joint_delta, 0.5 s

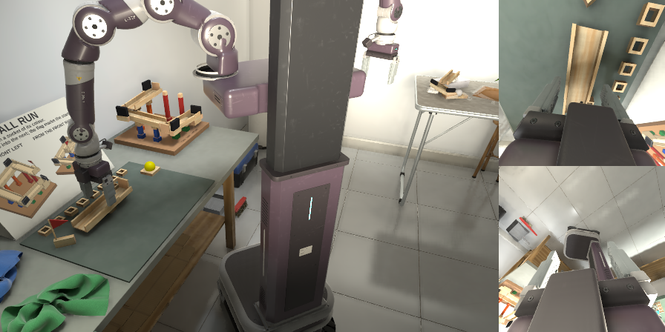R joints 83 11 21 133 -1 15 -14, 87 -434 307, 0 0 -100, -93 -36 0, 94. L joints 90 57 36 75 -1 11 45, 62 571 72, 0 1 -100, 73 69 0, 78. Torso joints 807. Base. Camera -884 481 690, 79 -33 -52, -39 -92 0

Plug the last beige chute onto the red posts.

L506534498475501493488500 B500500500
